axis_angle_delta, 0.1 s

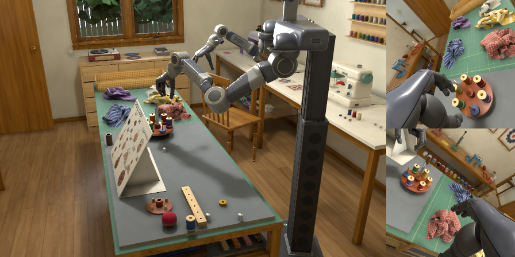R 440 -365 317, 0 0 -100, 97 26 0, 96, tips 15 -12 123, 21 106 124, 4 106 125, -13 107 122, -28 104 102. L 600 -50 262, 3 -2 -100, -76 65 -3, 44, tips 15 -17 124, 24 -76 125, 7 -76 125, -10 -40 66, -22 -39 60. Base. Camera 323 1719 841, 8 -92 -39, -100 -8 -2

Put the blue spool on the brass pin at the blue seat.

right position: 0.0 0.0 0.0
left position: -0.5 1.9 -0.5; rotation: 0.06 0.05 1.00 1.5; gripper: 4.3; thumb: 0.0 0.0 0.0; index: 0.0 0.0 0.0; middle: 0.0 0.0 0.0; little: 0.0 0.0 0.0
base: 0.0 0.0 0.0
